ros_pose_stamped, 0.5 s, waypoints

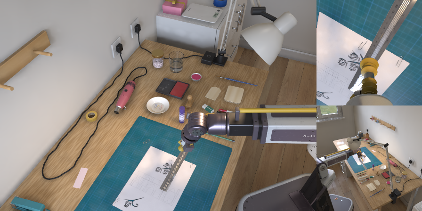R 573 -283 77, 20 -22 -96, -96 13 -23, 0. Camera 854 337 1061, -20 -65 -73, -94 33 -3
pose: {position: {x: 0.5727, y: -0.2832, z: 0.0774}, orientation: {x: -0.644, y: 0.750, z: -0.149, w: 0.006}}
gripper: {position: 0.0000}

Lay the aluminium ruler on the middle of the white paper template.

pose: {position: {x: 0.5761, y: -0.2810, z: 0.0060}, orientation: {x: -0.648, y: 0.753, z: -0.114, w: 0.005}}
